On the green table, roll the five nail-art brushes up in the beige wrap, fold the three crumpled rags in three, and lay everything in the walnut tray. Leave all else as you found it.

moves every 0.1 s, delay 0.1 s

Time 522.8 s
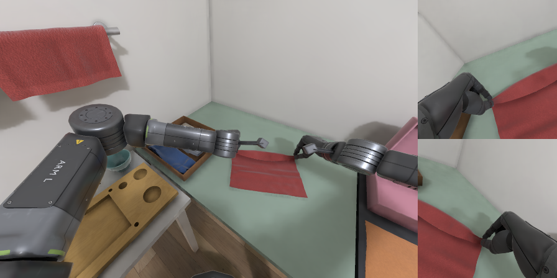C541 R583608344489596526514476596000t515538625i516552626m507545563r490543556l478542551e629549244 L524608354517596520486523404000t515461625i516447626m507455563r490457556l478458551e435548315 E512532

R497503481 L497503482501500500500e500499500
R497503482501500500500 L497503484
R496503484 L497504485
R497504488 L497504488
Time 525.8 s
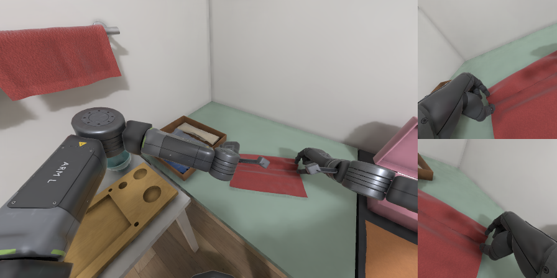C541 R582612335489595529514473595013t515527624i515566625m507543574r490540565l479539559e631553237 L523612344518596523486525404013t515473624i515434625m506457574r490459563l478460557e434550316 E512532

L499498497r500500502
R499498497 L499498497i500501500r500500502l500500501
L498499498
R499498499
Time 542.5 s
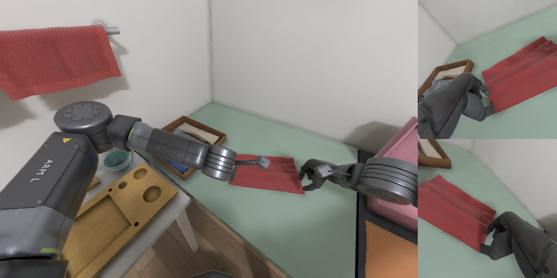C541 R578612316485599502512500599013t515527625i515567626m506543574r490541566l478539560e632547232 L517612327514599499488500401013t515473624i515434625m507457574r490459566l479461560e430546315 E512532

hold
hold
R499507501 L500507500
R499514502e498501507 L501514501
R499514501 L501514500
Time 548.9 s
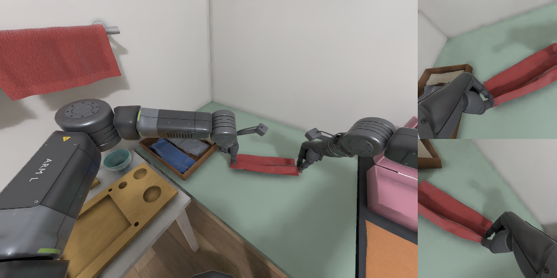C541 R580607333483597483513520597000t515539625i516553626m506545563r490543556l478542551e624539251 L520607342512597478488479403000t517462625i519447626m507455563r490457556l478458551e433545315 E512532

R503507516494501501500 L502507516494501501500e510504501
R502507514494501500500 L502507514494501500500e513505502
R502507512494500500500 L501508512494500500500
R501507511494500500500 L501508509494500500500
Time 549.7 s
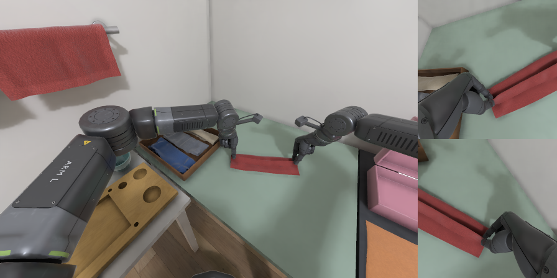C541 R582612342481593468513535593000t515539625i516553626m506545563r490543556l478542551e617542262 L522612351510592463487464408000t517462625i519447626m507455563r490457556l478458551e440549316 E512532

L499499499500500500500
hold
hold
hold
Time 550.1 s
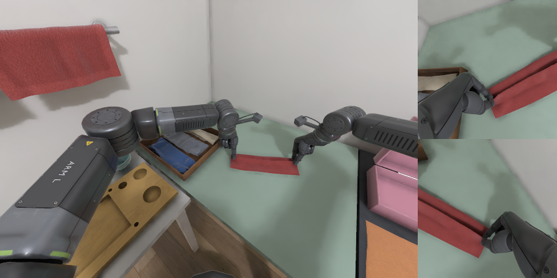C541 R582612342480592467513536592000t515539625i516553626m506545563r490543556l478542551e617542263 L522612351509592461487462408000t517462625i519447626m507455563r490457556l478458551e441550316 E512532

R499499500t502518493i504482493m500500501r500500501 L499498500t500482493i501517493m500500501r499501501l500500501
R499498500t501505497i501495497m500499505r500498503l501498502 L499498501t499495497i499504498m500501505r500503503l500500503
R499497501t500491499i499511500m500501507r500498505l500499504 L499497501t498509499i495489500m500501509r500503505l501502506
Rt500486499i499516499m500499509r500498508l500498505 L499498501t500516500i492482500m499499508r500502509l501502505
R500497501t500483500i499517499 L499498500t501517501i495481499m499500506l500501503
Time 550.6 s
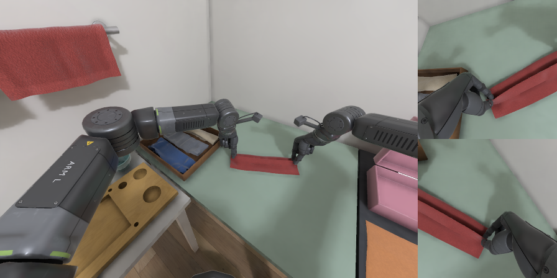C541 R582612343480592467513536592000t515536624i516557625m506545569r490541560l478540554e616542263 L522612352509592461487462408000t515464624i518444626m507456569r490460560l478459555e441550316 E512532

Rt500491501i499509500m500499504l500500502 L499498500t500509500i497490499m500500504l500500502
R499497500t500497500m500500502r500500502l501500502 L499497500501500500500i499497500m500501501l500500502
R499496500501500500500 L499496500502500500500m500501501
R499492500503500499500i500499500r500500501 L499493500503500500500
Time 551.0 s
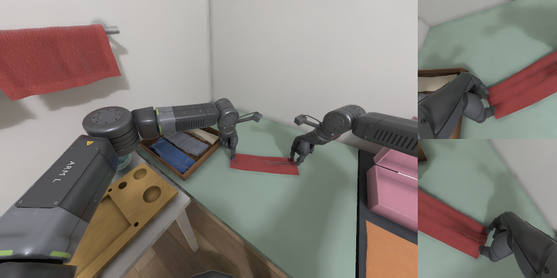C541 R582612343480592467513536592018t515524624i515570626m506543574r490540565l478539557e616542263 L522612352509592462487463408018t515476624i515430625m506456574r490460566l478460558e441549316 E512532

R499488499504500499500l500500502 L499489500504500499500
R499484499505500499500 L499484499504500499500l501501501
R499482499505500499500 L499481499504500499500
R499481498504500499500 L499481498504500499500
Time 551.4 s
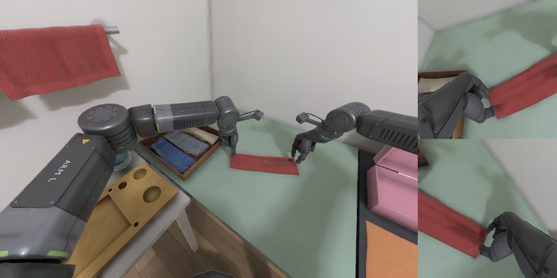C541 R582608343481594471513531594018t515524624i515570625m506543574r490540566l479539559e617541261 L522608353510593466487467406018t515476624i515430626m506457574r490460566l478460559e440548315 E512532

R499483497504500500500e502491495 L499483498504500499500
R498489498e501495497 L498490498503500500500
Re500496498
L499499499
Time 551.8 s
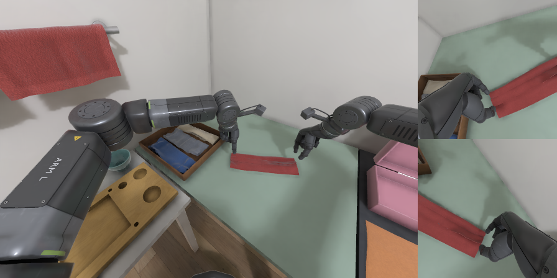C541 R582602343481595476513526596018t515524624i515570625m506543574r490540566l478539560e619538259 L522602352511595471487472405018t515476624i515430626m506457574r490460566l479461559e438544315 E512532

hold
hold
hold
hold
L499498499
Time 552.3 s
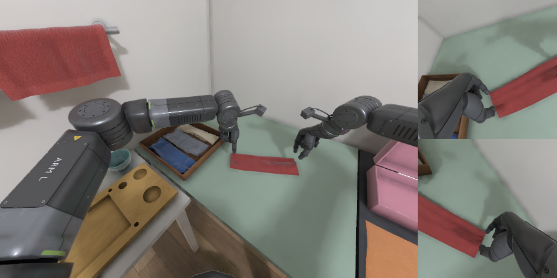C541 R582602343481595476513526596018t515524624i515570625m506543574r490540566l478539560e619538259 L522602352510595471487472405018t515476624i515430626m506457574r490460566l479461559e438544315 E512532

L499498499
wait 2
R499503495505500499500
R498507491509499498500
R497510489512498498500
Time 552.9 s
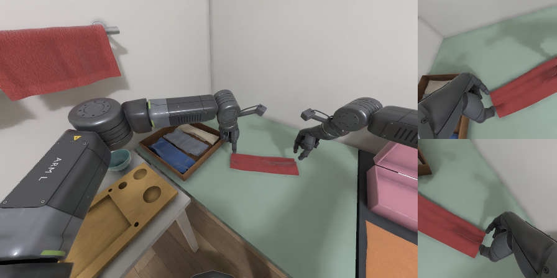C541 R582604342483597481513521597018t515524624i515570625m506543574r490540566l478539560e621538256 L522602352510595471487472405018t515476624i515430626m506457574r490460566l479461559e438544315 E512532

R497511491512498499500
R497514492512498499500 L499499499
R498514494512498499500
R498513496512498499500
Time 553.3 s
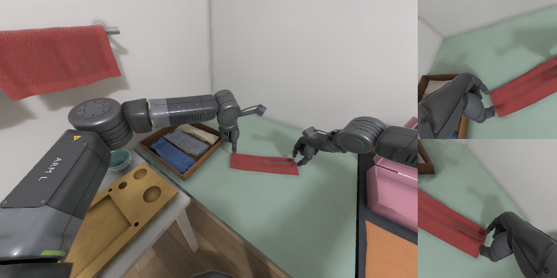C541 R582609340485599497510504599018t515524624i515570625m506543574r490540566l478539560e625542250 L522602352510595471487472405018t515476624i515430626m506457574r490460566l479461559e438544315 E512532

R499512499512499499500
R498509502512499499500
R498506506512498499500
R499502510508499499500
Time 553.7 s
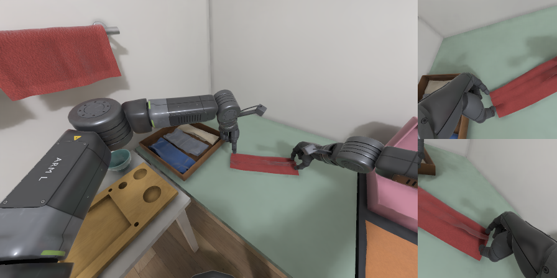C541 R582613341486598511509490599017t515524624i515570625m506543574r490540566l478539560e627545247 L522602352510595471487472405018t515476624i515430626m506457574r490460566l479461559e438544315 E512532

R500500514504500499500
R500498516
R499498516
R496497515e491496516
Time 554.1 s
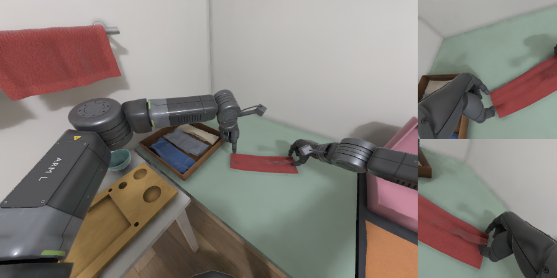C541 R582614347486598516508485599018t515524624i515570625m506543574r490540566l478539560e626548249 L522602352510595471487472405018t515476624i515430626m506457574r490460566l479461559e438544315 E512532

R492497513
R486498511
R481499509
R476499506
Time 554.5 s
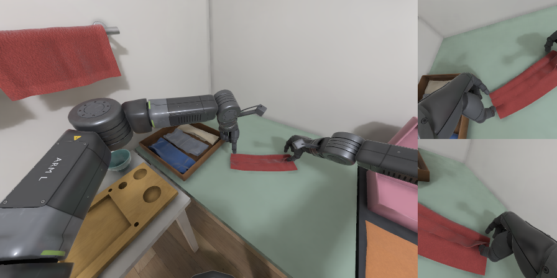C541 R577613352486598516508485599018t515524624i515570625m506543574r490540566l478539560e622547256 L522602352510595471487472405018t515476624i515430626m506457574r490460566l479461559e438544315 E512532

R473499504
R472498503
R475499503e489499515
R480499502
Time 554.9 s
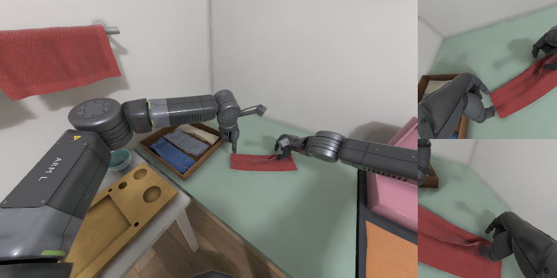C541 R567613354486598516508485599018t515524624i515570625m506543574r490540566l478539560e618547261 L522602352510595471487472405018t515476624i515430626m506457574r490460566l479461559e438544315 E512532

R485499501
R492498500
hold
hold
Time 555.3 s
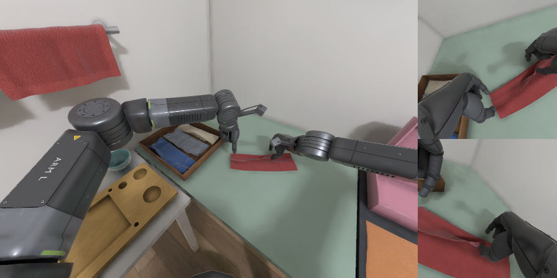C541 R564613354487598516508485598018t515524624i515570625m506543574r490540566l478539560e617547264 L522602352510595471487472405018t515476624i515430626m506457574r490460566l479461559e438544315 E512532

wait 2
R499499499500499500500 L497498499501502500500
L496497499502505501500
R500499499500499500500 L495497499504508501500
L495497500504509502500
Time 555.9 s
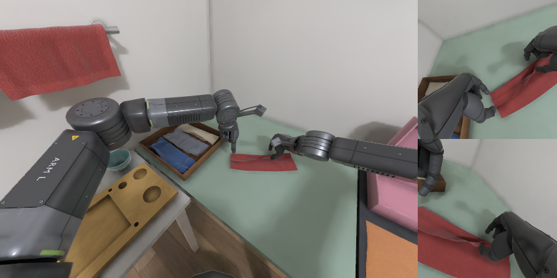C541 R564613354486598516507485599018t515524624i515570625m506543574r490540566l478539560e617547263 L521602352508596473482475405018t515476624i515430626m506457574r490460566l479461559e437544315 E512532

R499498500500499500500 L494497500504510502500e496496499
L495496499505511502500
R497499500500499500500 L494496498505512502500
R495500499500499500500 L494497498505513503500
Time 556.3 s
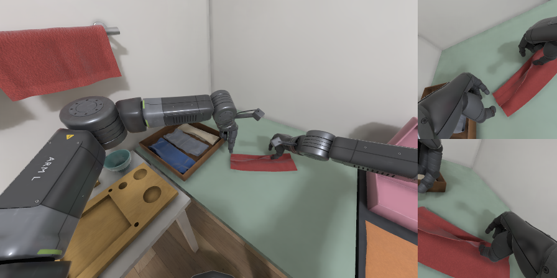C541 R564614355486598516506485599018t515524624i515570625m506543574r490540566l478539560e617547264 L519601353501598478469480407018t515476624i515430626m506457574r490460566l479461559e435543315 E512532

R493499500 L493497499506514503500
R492498500500499500500 L493496500506515502500
R491499500500499500500 L493496499506516502500
R490499500 L493496499506516502500
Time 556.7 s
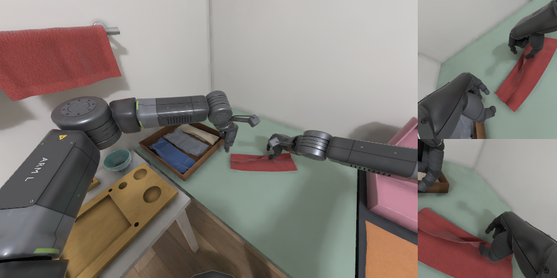C541 R561614355486598515505485599018t515524624i515570625m506543574r490540566l478539560e616547265 L516600353495599485453485413018t515476624i515430626m506457574r490460566l479461559e432542314 E512532

R489499501501499500500 L493497498507517502500
R489498501 L493497498507518502500e489498498
R488498501500499500500 L493497498507518502500
R488498501500499500500 L493497498507518502500
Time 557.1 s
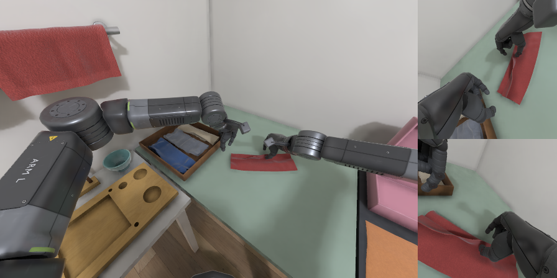C541 R557613355485598516504485599018t515524624i515570625m506543574r490540566l478539560e614548267 L514599353489599498432491427018t515476624i515430626m506457574r490460566l479461559e427542313 E512532

R487498501 L493498498507518502500
R487499501500499500500e492498508 L493498498507519501500
R486499501500499500500 L493498498507519501500
R487498501 L493498499506518501500
